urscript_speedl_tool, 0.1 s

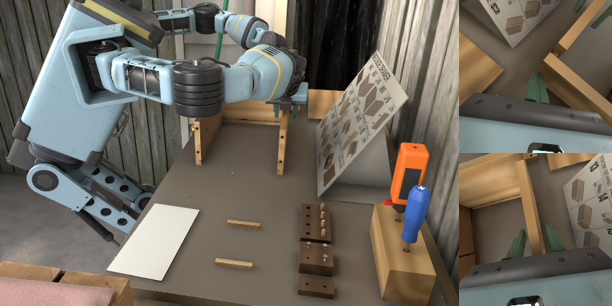R 163 427 1070, 9 83 55, 98 0 -17, 40. L 188 450 1237, 19 80 -57, -95 0 -32, 0. Base. Camera 551, 0 46 89, 100 0 0

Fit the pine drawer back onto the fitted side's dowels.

speedl(in_tool([0.098, 0.001, -0.158, 0.00, 0.00, 0.00]), a=5) # right
rq_move(163) # right
speedl(in_tool([0.000, 0.000, 0.000, 0.00, 0.00, 0.00]), a=5) # left
rq_move(255) # left
set_base([0.000, 0.000, 0.00])
